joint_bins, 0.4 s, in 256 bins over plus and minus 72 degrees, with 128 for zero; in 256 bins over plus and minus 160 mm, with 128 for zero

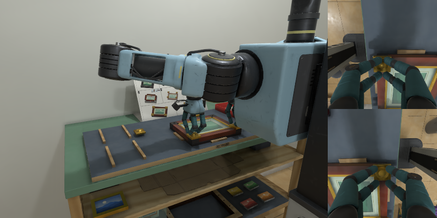R joints 108 36 -114 129 -87 71 90, 332 -89 78, 0 0 -100, -100 1 0, 16, tips 18 -17 130, 19 15 129, -19 14 130, -19 -15 130. L joints 101 48 -109 133 88 -78 -97, 333 132 77, 0 0 -100, 100 -1 0, 2, tips 18 10 128, 19 -8 127, -19 -7 127, -19 9 127. Torso joints 686. Base. Camera -313 543 416, 87 -38 -31, -41 -91 -2

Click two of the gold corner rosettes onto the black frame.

127 128 127 128 127 127 128 46 128 126 128 128 130 128 128 130 128 128 126 128 127 127 127 128 127 129 128 44 128 134 130 128 120 131 128 119 131 128 136 131 128 128 128 128
